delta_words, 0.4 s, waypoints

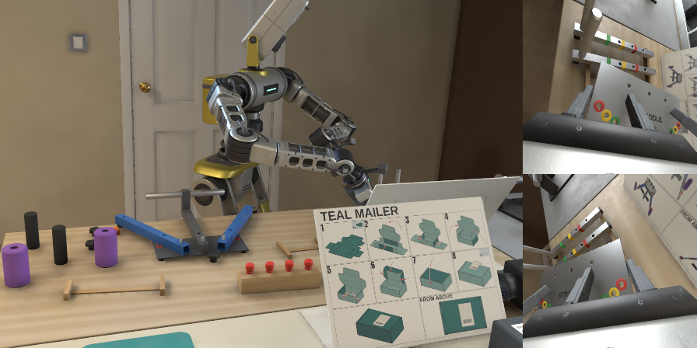R 374 565 1604, 62 73 30, 7 33 -94, 59. L 349 567 1805, 66 73 -17, 12 -33 -94, 59. Base. Camera 670, 1 28 96, 100 -4 0

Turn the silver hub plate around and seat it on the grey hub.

R left 17 up 21 away 6 tipaway 1 cw 8 close 2 L right 14 up 22 near 5 tipnear 1 cw 10 tipright 1 close 2 B500500500
